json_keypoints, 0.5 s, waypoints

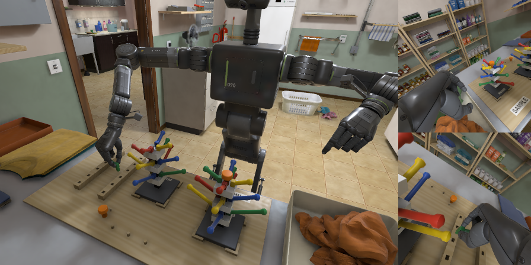R 482 -359 118, 0 11 -99, 100 -7 -1, 0, tips 15 36 123, 16 58 125, 7 44 63, -10 41 58, -20 38 54. L 360 324 313, 15 -39 -91, -93 26 -26, 18, tips 15 -24 124, 16 -70 125, 6 -44 74, -10 -40 66, -22 -39 60. Base. Camera 959 189 644, -80 -34 -50, -40 92 2
{"right": {"points": [482.1, -372.6, 237.3, 471.8, -358.3, 118.2, 491.8, -359.7, 118.0], "thumb": [15.2, 35.9, 123.2], "index": [16.0, 57.9, 125.0], "middle": [6.6, 43.6, 63.4], "ring": [-9.5, 40.7, 57.6], "little": [-20.0, 37.9, 54.0]}, "left": {"points": [342.6, 370.9, 422.4, 342.4, 329.1, 308.3, 377.8, 319.4, 318.1], "thumb": [15.1, -23.8, 124.0], "index": [15.6, -69.9, 125.3], "middle": [6.0, -43.8, 74.1], "ring": [-9.7, -40.4, 65.9], "little": [-21.6, -39.1, 59.9]}, "base": [0.0, 0.0, 0.000]}

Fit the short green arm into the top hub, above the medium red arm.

{"right": {"points": [498.6, -314.8, 330.4, 488.2, -300.5, 211.3, 508.1, -301.8, 211.1], "thumb": [20.4, 70.2, 105.0], "index": [23.9, 20.9, 103.0], "middle": [6.5, 43.6, 63.2], "ring": [-9.7, 40.9, 57.0], "little": [-19.3, 37.9, 54.5]}, "left": {"points": [343.7, 371.8, 422.0, 343.5, 329.8, 308.0, 378.5, 320.2, 317.7], "thumb": [15.1, -23.9, 124.0], "index": [15.5, -69.5, 125.2], "middle": [5.9, -43.9, 74.3], "ring": [-9.7, -40.5, 65.9], "little": [-21.1, -39.1, 59.3]}, "base": [-0.4, -0.2, 0.000]}
